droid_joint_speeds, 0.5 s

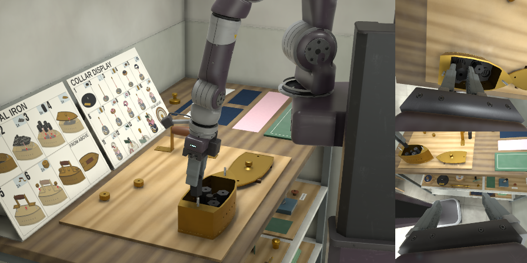R joints 9 38 -1 134 72 45 13, 352 -81 263, -1 68 -73, 100 1 -1, 94. L joints 110 -6 85 89 45 7 101, -11 443 135, 4 14 -99, 97 -25 0, 27. Torso joints 836. Base. Camera -1384 240 818, 92 13 -37, 14 -99 1

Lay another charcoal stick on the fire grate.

[0.00, 0.00, 0.00, 0.00, 0.00, 0.00, 0.00, 0.00, 0.01, 0.10, 0.40, -0.47, 0.18, -0.02, -0.19, 0.78, 0.000, 0.000, 0.000, 0.000]
